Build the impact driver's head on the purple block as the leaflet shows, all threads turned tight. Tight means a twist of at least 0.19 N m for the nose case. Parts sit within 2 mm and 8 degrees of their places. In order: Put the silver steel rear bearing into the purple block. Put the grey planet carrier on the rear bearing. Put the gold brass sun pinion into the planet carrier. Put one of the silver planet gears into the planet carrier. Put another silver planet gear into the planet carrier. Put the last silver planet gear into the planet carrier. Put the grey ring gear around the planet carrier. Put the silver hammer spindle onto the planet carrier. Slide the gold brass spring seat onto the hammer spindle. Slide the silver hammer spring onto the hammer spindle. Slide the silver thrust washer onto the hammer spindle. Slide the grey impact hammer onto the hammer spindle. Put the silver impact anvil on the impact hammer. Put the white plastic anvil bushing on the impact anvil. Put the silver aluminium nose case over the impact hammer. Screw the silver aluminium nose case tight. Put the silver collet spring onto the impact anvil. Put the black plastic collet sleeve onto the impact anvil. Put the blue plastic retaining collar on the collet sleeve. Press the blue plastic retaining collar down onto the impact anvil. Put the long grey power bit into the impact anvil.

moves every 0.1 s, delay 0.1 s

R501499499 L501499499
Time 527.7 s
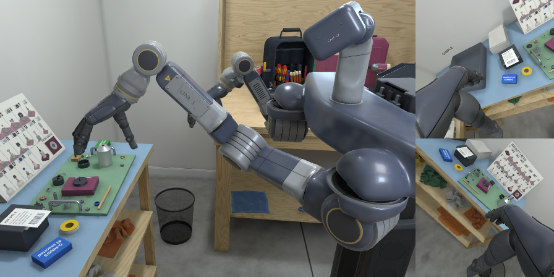C525 R503612522500600500400500491096t515488623i521606624m504606625r487607622l472604602e571622542 L444588427500600500600500509096t515512623i521394624m504394625r487393622l472396602e525590429

B502498500
B507491500
L501500499 B514483500
B521475500
B527468500
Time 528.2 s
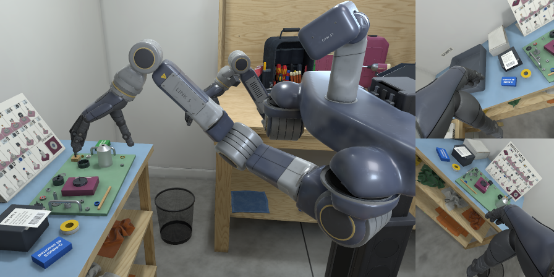C525 R499611526500600500400500491096t515488623i521606624m504606625r487607622l472604602e568622546 L440587431500600500600500509096t515512623i521394624m504394625r487393622l472396602e521590432

B533461500
B537456500
B539453500
B540452500
B541451500
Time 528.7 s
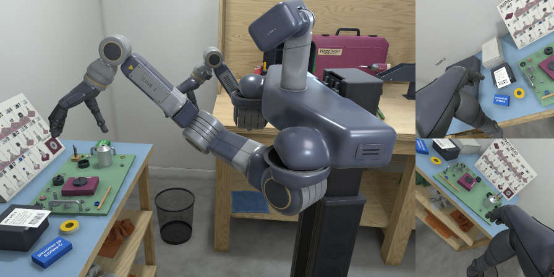C525 R477612549500600500400500491096t515488623i521606624m504606625r487607622l472604602e547622566 L417588453500600500600500509096t515512623i521394624m504394625r487393622l472396602e501590452

B541451500
B539454500
B535458500
B531462500
B526468500
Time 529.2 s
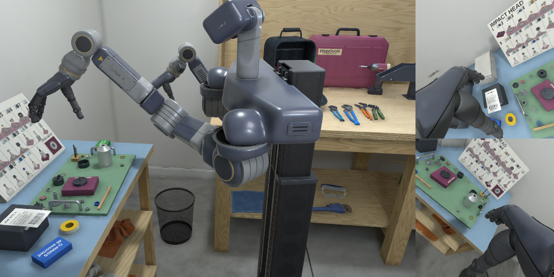C525 R453612573501600500400501491096t515488623i521606624m504606625r487607622l472604602e523622590 L394588477501600500600499509096t515512623i521394624m504394625r487393622l472396602e477590477

B520476500
B514484500
B507492500
hold
hold
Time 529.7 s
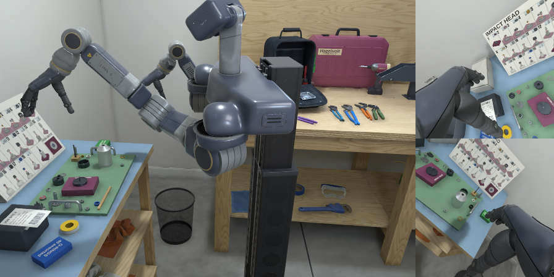C525 R444612582501600500400500491096t515488623i521606624m504606625r487607622l472604602e512622601 L385588486501600500600500509096t515512623i521394624m504394625r487393622l472396602e466590488

hold
hold
R499501501
hold
hold
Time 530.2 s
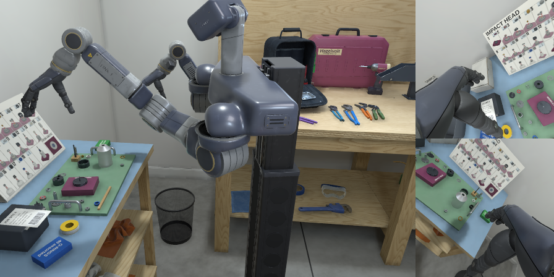C525 R444612581500600500400500491096t515488623i521606624m504606625r487607622l472604602e512622601 L385588486500600500600500509096t515512623i521394624m504394625r487393622l472396602e466590488

hold
hold
hold
Rm500498500
Ri498500500m500481499r500489501l500498501
Ri496500500m500456485r500458494l502476507
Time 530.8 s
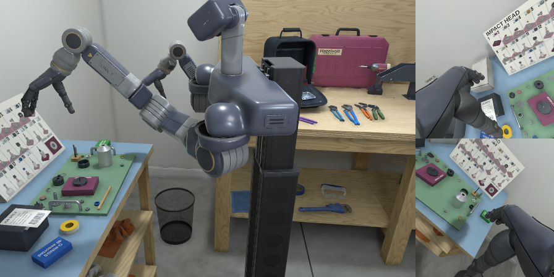C525 R444612581500600500400500491096t515488623i521606624m504606625r487607622l472604602e512622601 L385588486500600500600500509096t515512623i521394624m504394625r487393622l472396602e466590488

Ri495500500m502444462r502436467l506446496
Rm502457456r503448447l507438468
Ri498500500m502481468r502477454l504461454
Rr501497475l502488462
Rm500499494r500500493
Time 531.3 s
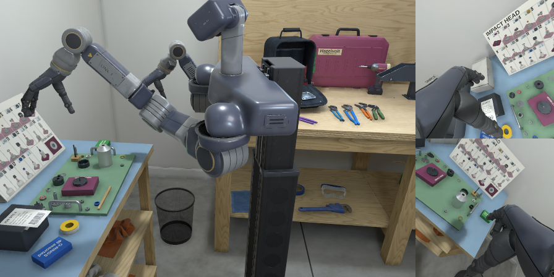C525 R444612581500600500400500491071t515488623i516604624m506544582r490540574l478538577e512622601 L385588486500600500600500509096t515512623i521394624m504394625r487393622l472396602e466590488

Rt500501500i499499500m500500495r500499497l501500495
R499498496t500509501i499491501l500500498 L503500496
R495496493t500512501i500489501r500500499 L507502491
R490497488t500514499i500485496l500500499 L511505484
R485500482t500512494i500487490 L514507479
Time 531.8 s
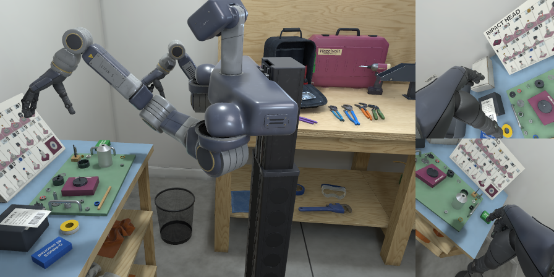C525 R443611580500600500400500491060t515495624i515597625m506544574r490540566l478539560e511621602 L386588484500600500600500509096t515512623i521394624m504394625r487393622l472396602e466591488

R480503477501499500500t500513487i501485483 L518509473
R475506473t500512484i501489486 L522511468
R471509468501499501500t501511488i501490493e475493503 L525512464e510510506
R469511466t501511494e479484505 L527514460e515503509
R469511466501499501500t500503498i500499499m500500499r500500499e474485503 L529515459e515498509
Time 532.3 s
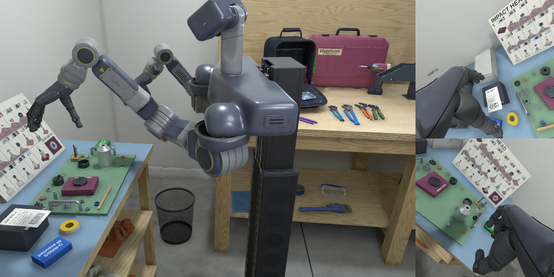C525 R430614567500600501401501490029t516516609i516576608m506544574r490540566l478539560e499618603 L397594469500600500600500509096t515512623i521394624m504394625r487393622l472396602e470599490

R469512466t500503499i500496499m501500500e466491498 L529514459e514493509
R468514465500499501500t500502500e462496494 L528514458e509492506
R468515465501499501500t501503500e461497491 L527515458e502495503
R468514466501499501500e462497489 L527514459e502490501
R469514466t500501499i500499500m499500500e464498487 L528514459e496489499
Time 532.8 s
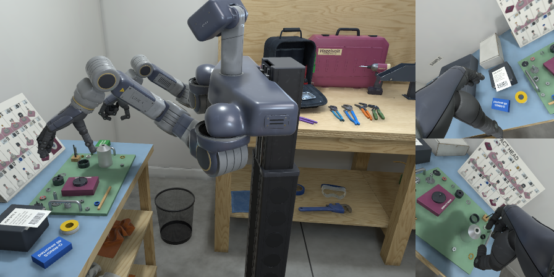C525 R413622548500600503401500488020t516522607i517570607m507544574r490540566l478539560e480612602 L412602447500600500600500509096t515512623i521394624m504394625r487393622l472396602e475596494

R469516466501499501500t500504499i501495499m499500498r500501499l501500498 L529515459e491490496
R469516467t500500499i500499500m499500500r500500501l501500500 L528514458e489482494
R469517467500499501500t501504499i501496499m500500499r500500499l500500499e467510476 L528514458e485479490
R469518467500499501500t500500501i499502501m500500501r500500501l500500501 L528515459e478484485
R470519467501499501500t500500501 L528515459e471486477
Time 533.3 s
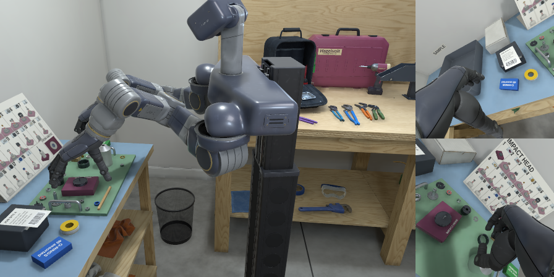C525 R395631529499600504401500486015t517525606i517567607m506543573r490540566l479539559e460612591 L428611424500600500600500509096t515512623i521394624m504394625r487393622l472396602e471587491

R470518467 L528514459e467484470
R470520468501499501500i500501500 L528514459e465484463
R470521468 L528514459e468477458
R471522469500499501500 L528514458e469476451
R472523470 L529515458e473473445
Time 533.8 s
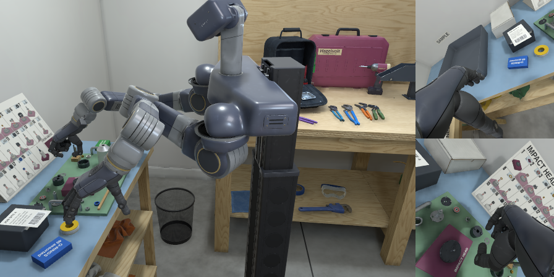C525 R377643511499600506401500484016t517525607i517569608m506544574r490540566l479539560e445614576 L443619402500600500600500509096t515512623i521394624m504394625r487393622l472396602e453577472

R473524471501499501500 L527514460e478478442
R475526473 L525513463e482488442
R479526479 L523511468e487496448
R485524485 L519509473e492499456
R490521491500500501500 L516507480
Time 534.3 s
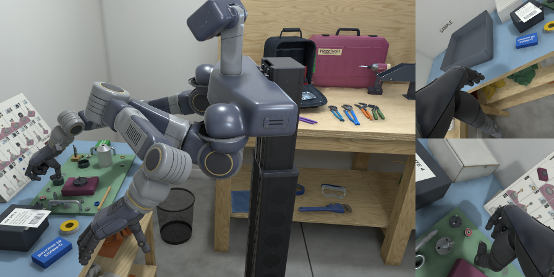C525 R363657495499600507402500482016t517525607i517569607m506544574r490540566l479539560e436616560 L457627381500600500600500509096t515512623i521394624m504394625r487393622l472396602e442567440

R495517496 L512505486
R499511499 L507502492
L503500497
hold
R501499501
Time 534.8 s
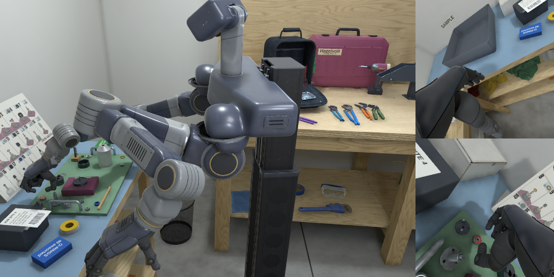C525 R360665492498600507402499482016t517525607i517569607m506544574r490540566l479539560e436619555 L462629374500600500600500509096t515512623i521394624m504394625r487393622l472396602e441567428

hold
hold
hold
R502499501 L502499501
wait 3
R501503501
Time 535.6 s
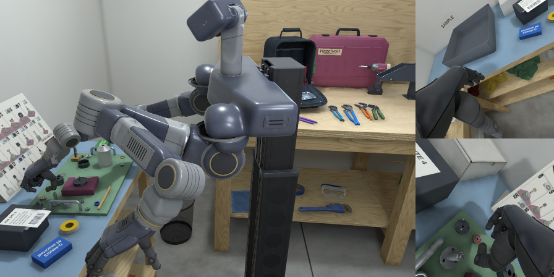C525 R360665492498600507402499482016t517525607i517569607m506544574r490540566l479539560e436619556 L463629374500600500600500509096t515512623i521394624m504394625r487393622l472396602e441567428

R500508502500500501500
R500512502
R501512501
R501511500
R501509500
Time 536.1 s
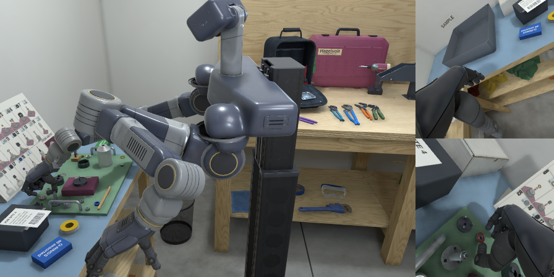C525 R360669493497600507402498483016t517525607i517569607m506544574r490540566l479539560e437622556 L462629374500600500600500509096t515512623i521394624m504394625r487393622l472396602e441567428

R501506500
R501504501
hold
hold
Rt500504500i500496500
Rt500505500i500495500
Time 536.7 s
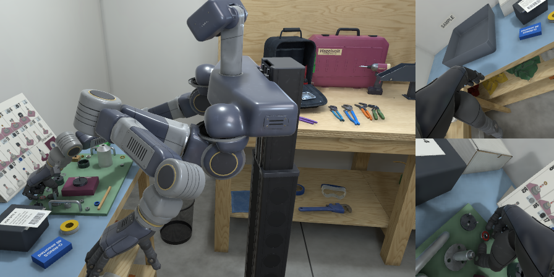C525 R360673493497600507402498482016t517525606i517569607m506544574r490540566l479539560e438623555 L463629374500600500600500509096t515512623i521394624m504394625r487393622l472396602e441567428

hold
Ri501495500
Ri501495500
Rt500498500i500499500
Rt501501499i500498499m500500499r500500498l500500499
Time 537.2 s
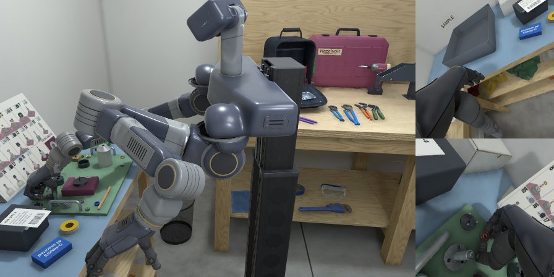C525 R360673493497600507402498482009t517529607i518563608m506543574r490540566l479539560e438623555 L462629374500600500600500509096t515512623i521394624m504394625r487393622l472396602e441567428

Rt501503498i500498498m500500497r500500497l501500497
hold
Rt500504499i500495499m500500497r500500497l501501497
Ri501495499m500500497r500500497l501500497
R501498500m500500497
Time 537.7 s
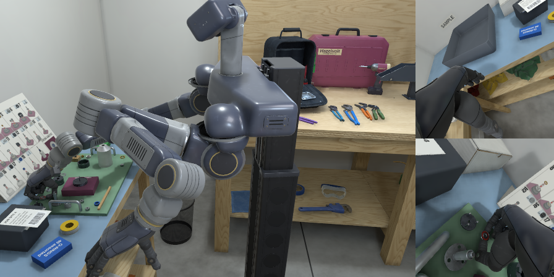C525 R360673493497600507402498482008t518530606i518563607m506544571r490540563l479539557e438623555 L462629374500600500600500509096t515512623i521394624m504394625r487393622l472396602e441567428

R501497500t500504498m500500497r500500497l500500498
R501494500t500502499i500497499m500500497l500500498
R502490500t500501499r500501498l500501499
R503483502i500497499r500502499l500501500e498491504
R506477503m500500501r499501500e498489507 L502500500
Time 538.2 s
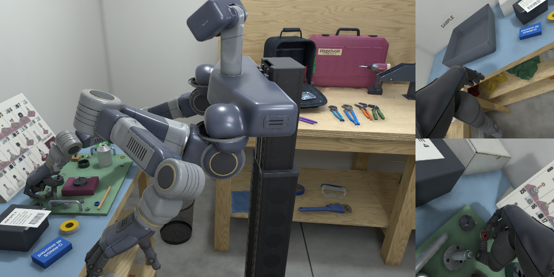C525 R360671493497600507402498482008t518530606i518563608m506544566r490540559l479540553e438622556 L462629374500600500600500509096t515512623i521394624m504394625r487393622l472396602e441567428

R513474507r499501501l500500501e502492513
R522473512e506495519
R532475517e512498526
R539481520t500502500i501496499e516500529
R539489521t500503499i501496498
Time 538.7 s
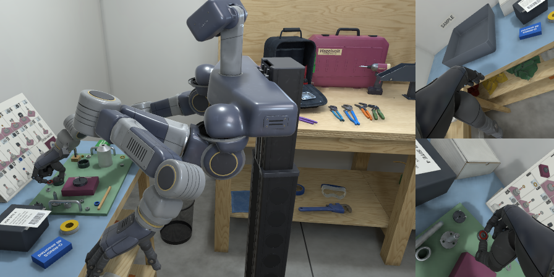C525 R369657498496600507402498482007t518530606i518562608m506544567r490542560l478540554e440619565 L463629374500600500600500509096t515512623i521394624m504394625r487393622l472396602e441567428

R536495519i501496498m500501499r500500499l500501499
R531500516t500504498i501495498m500501498r500501498
R524503512l500501498
R514506507m500500498r500501498
R506507502t500502499i500497498m500500499r500500499
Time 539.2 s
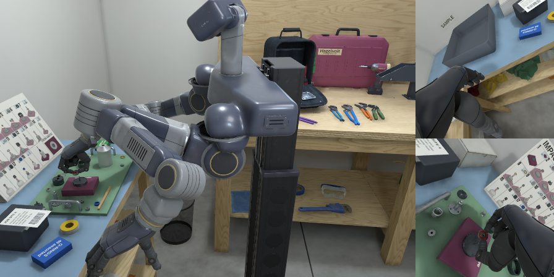C525 R387655508496600507402498482008t518531606i518562608m506545565r490542558l478541553e450623577 L463629374500600500600500509096t515512623i521394624m504394625r487393622l472396602e441567428

R502505500t500501499m500500501r500499501l501499501
Rm500500502r500499502
Rm500499503l501499502
hold
hold
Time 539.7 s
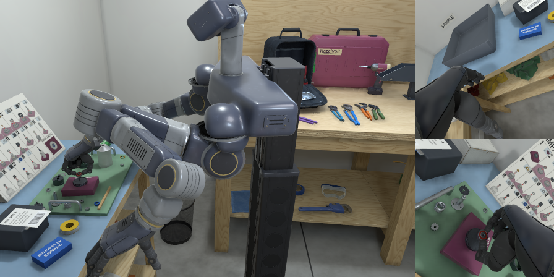C525 R388657508497600507402498482007t518531606i518562608m506544567r490541559l479540554e452624578 L463629374500600500600500509096t515512623i521394624m504394625r487393622l472396602e441567428

R500500501501500500500
R500501501502500501500
R500502501502500502500
R500502501
R500501501501500501500
R501501501e499497501
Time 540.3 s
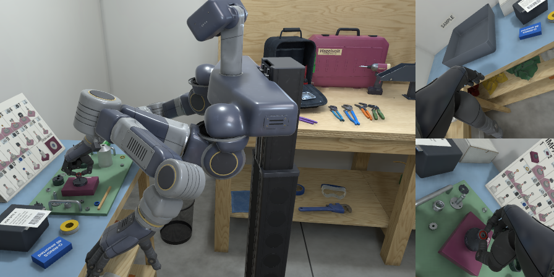C525 R387658509495599509402497482007t518531606i518562608m506543568r490541559l479540554e451624578 L463629374500600500600500509096t515512623i521394624m504394625r487393622l472396602e441567428

R502502500
R501502500
R501502500
hold
hold
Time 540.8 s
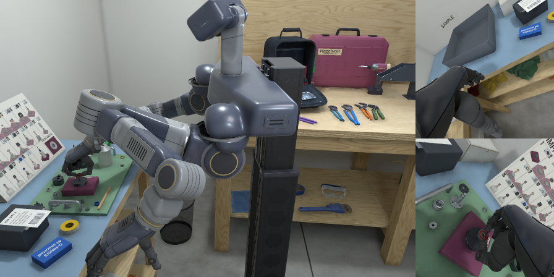C525 R387659509495599510402496482007t518531606i518562607m506543568r490541559l479540554e451624578 L463629374500600500600500509096t515512623i521394624m504394625r487393622l472396602e441567428

Rt500502499i501496499r500500501
R501499500m500501499r500501500
R501497500t500503499i501495498m500501498r500501499l500501499
R501496500t500502499r500501498
R501496500t499501499i500497498r500500499
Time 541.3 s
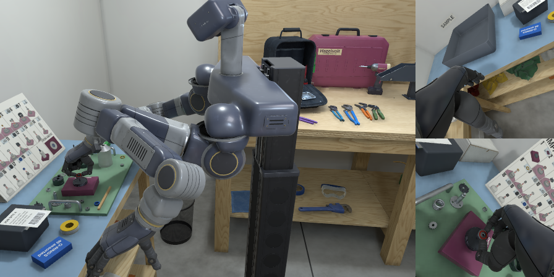C525 R387659509495599510402497482007t518531606i518562608m506544567r490542560l479540554e451624578 L463629374500600500600500509096t515512623i521394624m504394625r487393622l472396602e441567428

R501497500i500497499m500500501r500499500
R501498500r500499501l501499501
Rt500501499m500499502
hold
hold
